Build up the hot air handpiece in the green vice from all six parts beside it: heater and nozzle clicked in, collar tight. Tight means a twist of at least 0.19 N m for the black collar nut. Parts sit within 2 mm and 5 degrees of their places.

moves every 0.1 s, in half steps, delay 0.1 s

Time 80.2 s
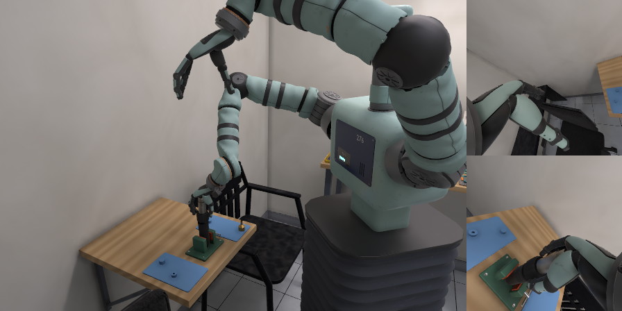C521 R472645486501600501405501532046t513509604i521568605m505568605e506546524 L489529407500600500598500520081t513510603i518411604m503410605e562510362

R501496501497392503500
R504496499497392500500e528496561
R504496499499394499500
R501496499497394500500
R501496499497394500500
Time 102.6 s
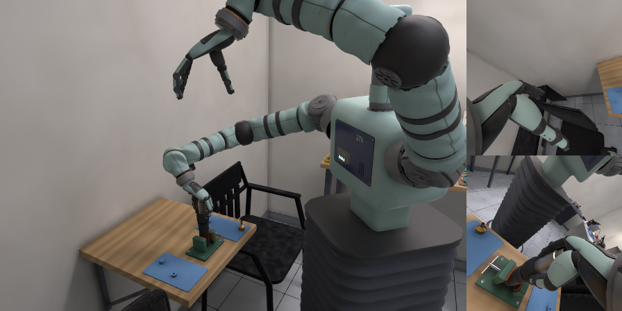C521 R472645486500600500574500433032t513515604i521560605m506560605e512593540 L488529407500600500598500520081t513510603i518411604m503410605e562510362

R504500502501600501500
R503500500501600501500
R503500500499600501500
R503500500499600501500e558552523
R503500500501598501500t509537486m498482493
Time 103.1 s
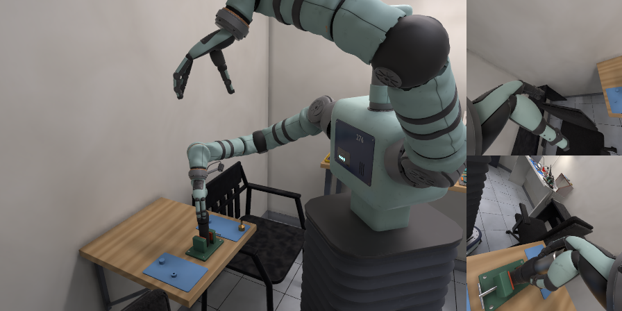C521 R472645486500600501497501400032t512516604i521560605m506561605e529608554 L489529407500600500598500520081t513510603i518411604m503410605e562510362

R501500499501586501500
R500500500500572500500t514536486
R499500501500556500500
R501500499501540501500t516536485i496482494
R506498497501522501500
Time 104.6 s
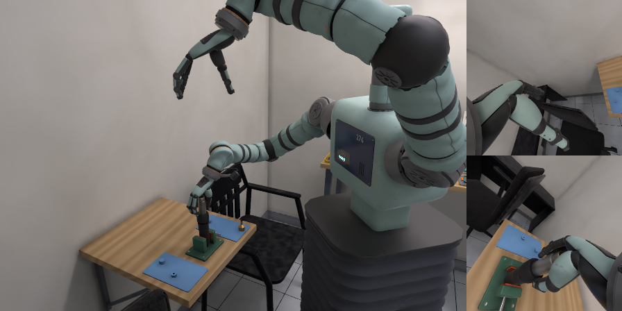C521 R472642486500600500421500439034t506515604i521563605m505562605e537616555 L489529407500600500598500520081t513510603i518411604m503410605e562510362

R504406502500470500500t504490500i499510500m500511500
R515404511500478500500t505492500i499507500m500508500
R531422523t504496501i499503500m500504500
R550472538500496500500t503500501
R567522551
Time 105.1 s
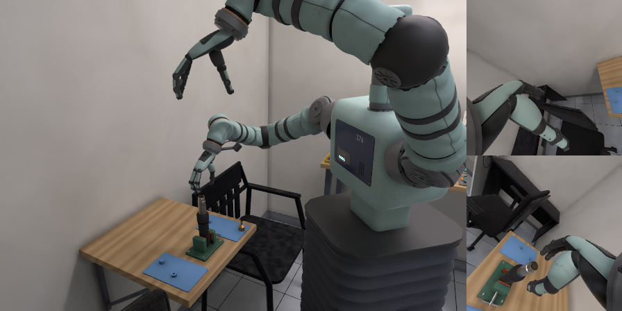C521 R475621489499600500432500427052t511507604i520571605m505571605e532604561 L488529407500600500598500520081t513510603i518411604m503410605e561510362

R572548554499496499500t501501500
R571558552
R567564551501498499500
R563566546501498499500
R556574541501498499500
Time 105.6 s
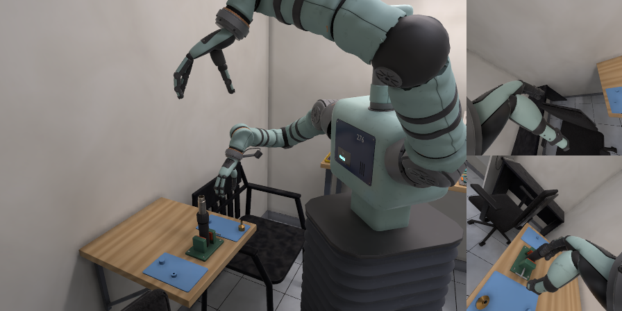C521 R495636504499600499434499425050t512508605i520571605m505571605e556609573 L489529408500600500598500520081t513510603i518411604m503410605e561510362

R546582534501498499500
R535588525
R526588517
R515570508
R507546502501498501500
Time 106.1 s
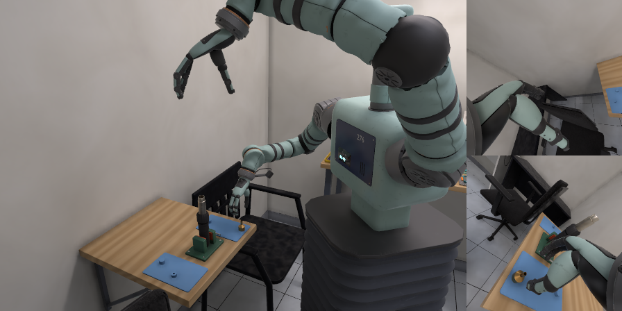C521 R505660512500600500435500424050t512508605i520571605m505571605e577616574 L489529407500600500598500520081t513510603i518411604m503410605e561510362

R503524500
R501510499
hold
R501498499
R501498499
R501500499
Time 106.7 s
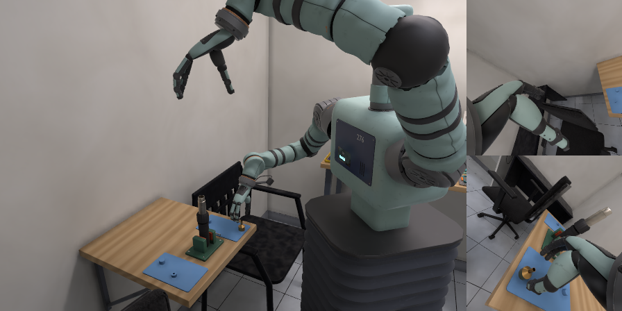C521 R505666512500600500436500423050t512508605i520571605m505571605e579619572 L488529407500600500598500520081t513510603i518411604m503410605e561510362

hold
hold
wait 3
R503496497
hold
hold
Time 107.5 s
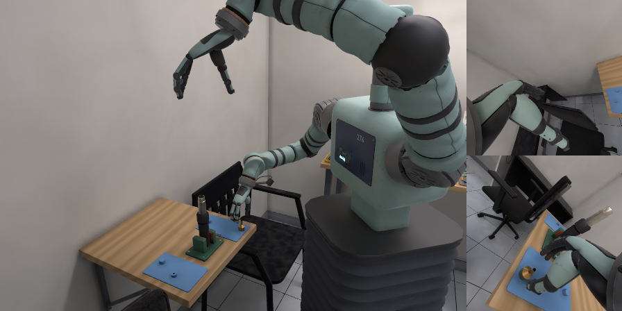C521 R505666512500600500436500423050t512508605i520571605m505571605e579619572 L489529407500600500598500520081t513510603i518411604m503410605e561510362

R501510499t500503500i500497500m500497500
R501524499t500508500i500492500m500492500
R501532499t500502500i500499500m500499500
R503536500t501507499i500497499m500497499
R503532500t500503500i500496500m500496500
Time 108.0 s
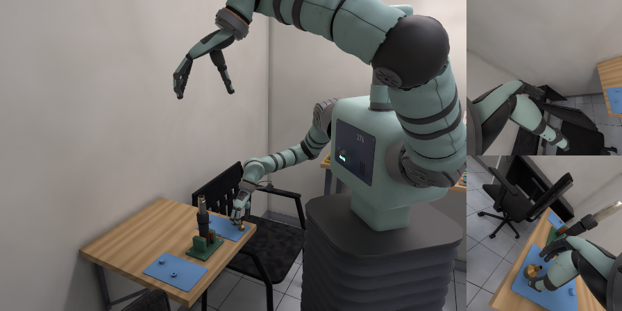C521 R505672512500600500436500423042t512512605i520567605m505567605e580622570 L488529407500600500598500520081t513510603i518411604m503410605e561510362

R501524499t500504500
R501512499t500503500i500496500m500496500
R501502499i500498500m500499500
Rt501509498i499495499m500496499
Rt500499500i500499500m501500500
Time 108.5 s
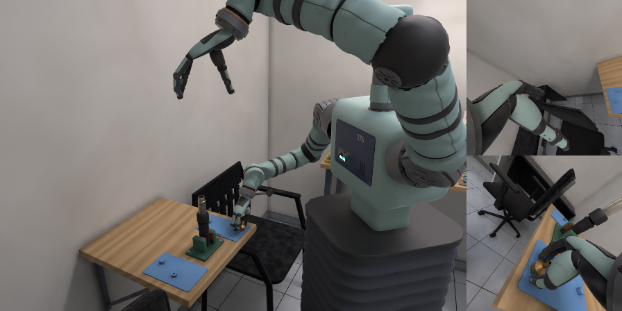C521 R505677512500600500436500423032t513517604i520561605m505562605e581624567 L488529407500600500598500520081t513510603i518411604m503410605e561510362

Rt500505500i500497500m500497500
Rt500501501i500497501m500497501
Ri500496500m500496500
Rt500503500i500495500m500496500
Rt500502500i500498500
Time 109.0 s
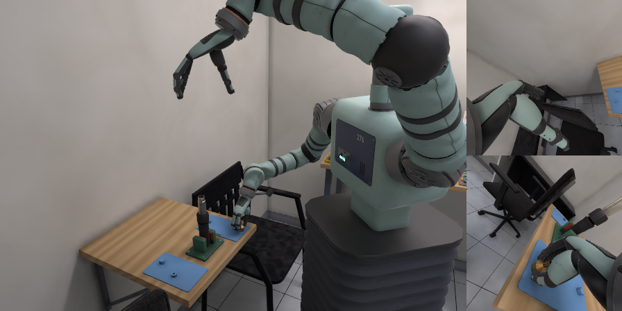C521 R505677512500600500436500423023t513522604i520556605m505557605e581624567 L488529407500600500598500520081t513510603i518411604m503410605e561510362

Rt500506499i500497499m500498499
Rt501511497i499495498m500496498
Rt501515496i499493498m500494498
R503494500t501514496m500494498
R503480500t501515496i499492498m500492498
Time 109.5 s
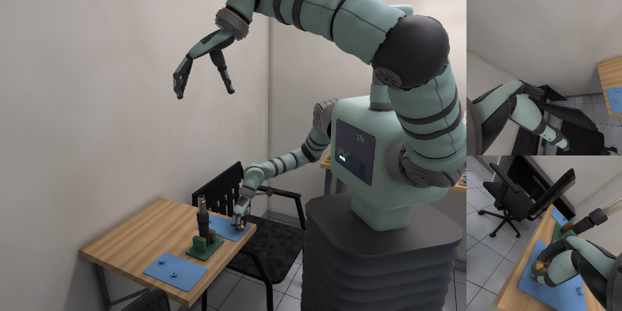C521 R505677512500600500436500423019t513524604i520555605m505556605e581624567 L488529407500600500598500520081t513510603i518411604m503410605e561510362

R501460499m500492497
R500434497t501515495i499492498e483474523
R499412496t501516495m499492497
R495400491499502499500
R488394487
